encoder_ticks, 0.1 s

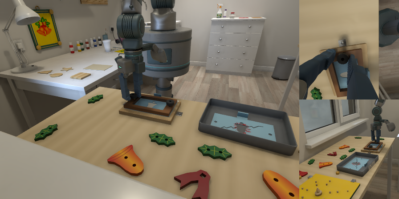R joints 1 52 106 0 22 -57, 553 -9 47, 0 0 -100, -83 56 1, 38. Torso joints 252. Base. Camera 1124 206 340, -85 -24 -47, -25 97 -3
2059,2635,3255,2052,2302,1394,38,252,0,0,2048

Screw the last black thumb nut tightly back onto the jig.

2069,2634,3261,2047,2298,1059,38,252,0,0,2048
